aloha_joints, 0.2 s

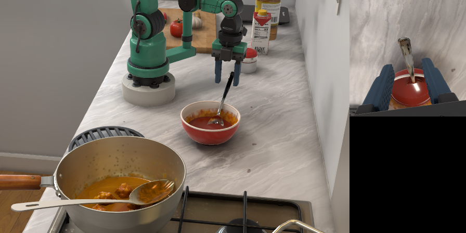R joints -20 -10 123 -2 89 78, 223 76 1012, 2 -3 -100, 85 53 0, 34. Camera 1096 -773 1606, -68 54 -50, 61 79 1
[-0.354, -0.169, 2.152, -0.033, 1.562, 1.363, 0.45]

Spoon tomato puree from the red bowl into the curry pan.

[-0.351, -0.169, 2.151, -0.031, 1.563, 1.363, 0.45]
